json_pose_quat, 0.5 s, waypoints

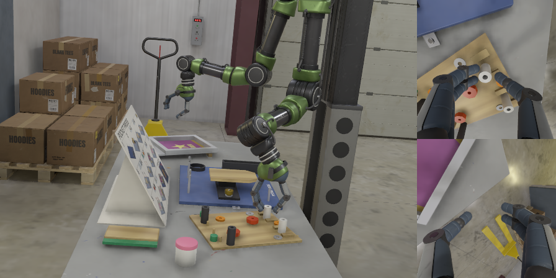R 522 -414 141, 46 -21 -86, 79 -35 51, 52, tips 0 -35 145, 12 34 146, -12 34 147. L 204 491 46, 0 0 -100, -94 34 0, 27, tips 0 23 145, 12 -20 147, -12 -22 147. Base. Camera 492 1853 587, -6 -97 -24, -100 4 8
{"right": {"position": [0.522, -0.414, 0.141], "rotation": [0.220, 0.809, 0.526, 0.142], "gripper": 0.052, "thumb": [0.000, -0.035, 0.145], "index": [0.012, 0.034, 0.146], "middle": [-0.012, 0.034, 0.147]}, "left": {"position": [0.204, 0.491, 0.046], "rotation": [0.001, 0.575, -0.818, -0.001], "gripper": 0.027, "thumb": [0.000, 0.023, 0.145], "index": [0.012, -0.020, 0.147], "middle": [-0.012, -0.022, 0.147]}, "base": [0.000, 0.000, 0.000]}

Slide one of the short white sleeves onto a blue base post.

{"right": {"position": [0.522, -0.415, 0.140], "thumb": [0.000, -0.036, 0.146], "middle": [-0.012, 0.035, 0.147]}, "left": {"position": [0.205, 0.491, 0.044], "rotation": [-0.005, 0.577, -0.817, 0.001], "gripper": 0.013, "thumb": [0.000, 0.019, 0.146], "index": [0.012, -0.012, 0.147], "middle": [-0.012, -0.013, 0.147]}}
